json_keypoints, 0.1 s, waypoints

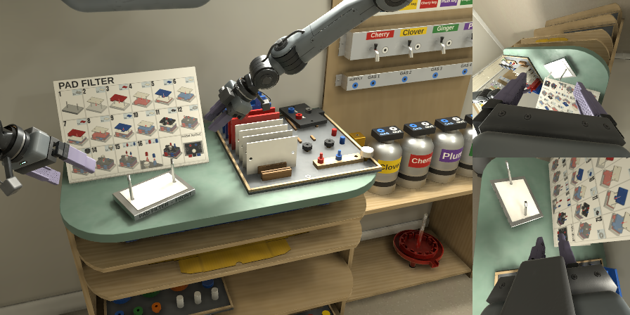R 188 -137 175, 17 67 -72, 89 22 41, 30. L -139 175 244, 41 -54 -73, 35 83 -43, 94. Base. Camera -954 -77 735, 85 -9 -51, -12 -99 -1
{"right": {"points": [168.1, -217.8, 261.5, 166.1, -142.7, 164.7, 209.9, -131.7, 185.0]}, "left": {"points": [-187.9, 240.5, 331.4, -118.8, 222.8, 219.3, -158.4, 127.6, 268.0]}, "base": [0.0, 0.0, 0.000]}

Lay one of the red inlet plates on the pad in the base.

{"right": {"points": [242.0, -257.7, 283.7, 223.1, -189.5, 183.7, 270.7, -179.7, 193.7]}, "left": {"points": [-187.2, 240.2, 332.7, -119.6, 223.3, 219.6, -158.5, 127.7, 268.1]}, "base": [0.1, 0.1, 0.000]}
